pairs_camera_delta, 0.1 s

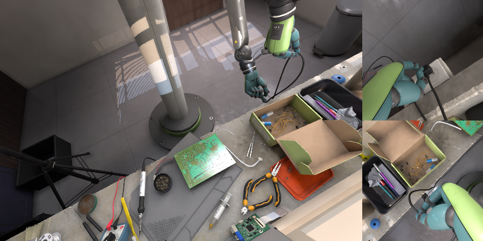R 367 -220 526, 81 11 57, -35 87 34, 0, tips 16 43 124, 17 52 126, 7 45 63, -10 43 56, -22 42 51. L 388 -107 732, 43 77 -47, -15 -46 -88, 0, tips 33 -78 94, 29 -110 121, 5 -40 64, -10 -38 59, -22 -38 54. Camera 1150, -18 -51 -84

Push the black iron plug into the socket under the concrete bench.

R: position x=+0 y=+0 z=+0 thumb thumb_x=+4 thumb_y=+30 thumb_z=-15 index index_x=+6 index_y=-31 index_z=-17 middle middle_x=+0 middle_y=+0 middle_z=+0 ring ring_x=+0 ring_y=-1 ring_z=+0 little little_x=+0 little_y=+0 little_z=+0 | L: position x=+3 y=+5 z=-5 thumb thumb_x=+0 thumb_y=+0 thumb_z=+0 index index_x=+0 index_y=+0 index_z=+0 middle middle_x=+0 middle_y=+0 middle_z=+0 ring ring_x=+0 ring_y=+0 ring_z=+0 little little_x=+0 little_y=+1 little_z=+0
